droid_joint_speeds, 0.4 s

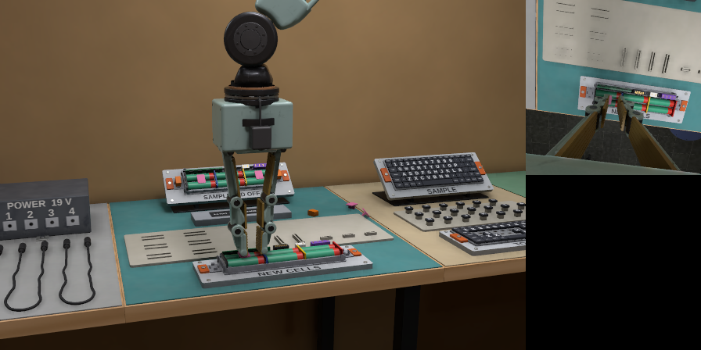R joints 17 41 96 0 43 72, 809 -235 60, 0 0 -100, -100 -1 0, 22. Torso joints 15. Base. Camera 1064 738 421, -26 -93 -24, -96 27 0

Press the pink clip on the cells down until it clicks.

[0.00, 0.02, 0.01, 0.00, -0.03, 0.00, 0.87, 0.000, 0.000, 0.000, 0.000]
